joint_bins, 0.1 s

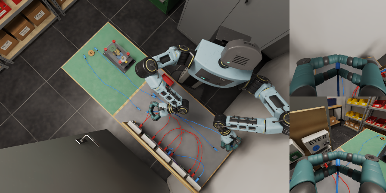R joints 129 36 -126 127 70 -112 -131, 453 -287 1147, 44 -77 -47, -87 -50 0, 0, tips 19 -5 106, 19 4 107, -19 9 109, -19 -9 109. L joints 135 30 -131 127 75 -107 -128, 452 270 1150, 45 77 -46, 87 -50 1, 0, tips 19 4 107, 19 -4 107, -19 -9 110, -19 9 110. Torso joints 752. Base. Camera 518 -284 2213, -14 -6 -99, -39 92 0

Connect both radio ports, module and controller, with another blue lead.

128 129 128 129 127 128 128 0 128 128 128 128 128 128 128 128 128 128 128 128 128 127 129 128 129 127 128 0 128 128 128 128 128 128 128 128 128 128 128 128 128 128 128 128
